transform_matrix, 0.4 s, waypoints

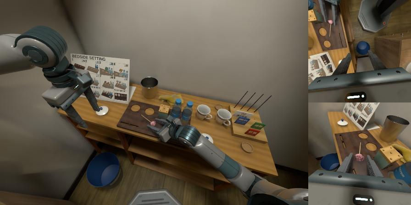R 520 -28 41, 63 53 -57, 65 -76 0, 54. L 420 217 277, 0 0 -100, -93 36 0, 68. Base. Camera 133 -5 655, 67 -5 -74, -7 -100 0
right matrix: 0.438 0.646 0.625 0.520 0.368 -0.763 0.531 -0.028 0.820 -0.002 -0.572 0.041; gripper: 0.054
left matrix: -0.361 -0.933 -0.003 0.420 -0.933 0.361 -0.002 0.217 0.002 0.002 -1.000 0.277; gripper: 0.068
base: 0.000 0.000 0.000

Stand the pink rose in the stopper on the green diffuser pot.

right matrix: 0.438 0.646 0.625 0.520 0.368 -0.763 0.531 -0.027 0.820 -0.002 -0.572 0.041; gripper: 0.027
left matrix: -0.361 -0.933 -0.002 0.420 -0.933 0.361 -0.002 0.218 0.003 0.001 -1.000 0.277
